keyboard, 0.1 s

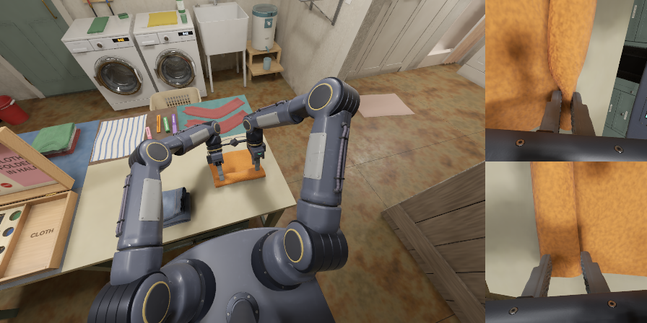R 61 687 446, 8 96 -28, -27 29 92, 36. L -96 706 391, 20 71 -68, 20 -71 -68, 11. Base. Head -16 56. Camera 1556, 0 83 56, 100 0 0

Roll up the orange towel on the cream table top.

R> f2 L> x2
